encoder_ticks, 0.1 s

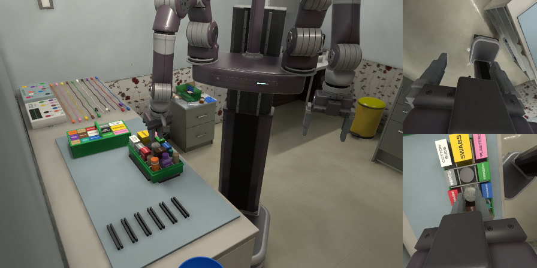R joints 9 23 62 84 -39 27 159, 314 -294 147, -23 -26 -94, -76 65 1, 25. L joints 16 12 29 109 0 30 -16, 377 278 299, -1 0 -100, 0 -100 0, 94. Torso joints 868. Base. Camera 1185 134 718, -83 -24 -50, -28 96 2
2150,2305,2759,3006,1602,2357,3854,25,2226,2190,2379,3289,2047,2386,1871,94,868,0,0,2048

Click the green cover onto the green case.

2172,2294,2753,3035,1627,2314,3809,0,2226,2189,2379,3289,2047,2385,1871,94,868,0,0,2048
